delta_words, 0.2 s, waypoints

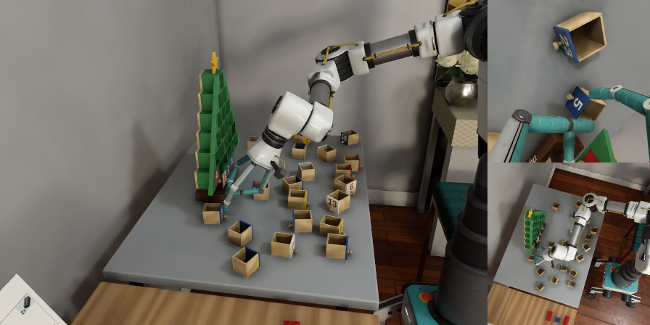R -54 600 912, -50 87 3, -87 -50 4, 57, tips 0 30 179, 33 18 199, -33 19 200. Camera 653, -2 47 88, 100 5 0

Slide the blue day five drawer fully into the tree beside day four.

R left 21 down 21 away 1 tipaway 0 open 1t500500500i500500500m500500500
